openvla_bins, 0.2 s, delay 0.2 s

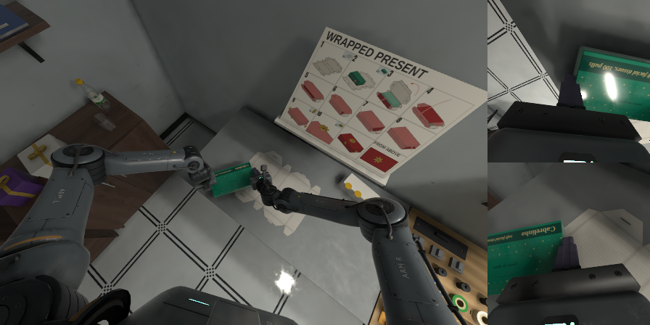R 58 44 872, -23 -43 87, 95 -28 11, 0. L -175 119 851, 0 38 92, 95 -28 12, 0. Base. Camera 891, 0 -38 -92

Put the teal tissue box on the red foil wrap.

152 129 125 128 124 116 1 157 140 121 128 122 117 0 128 128 128
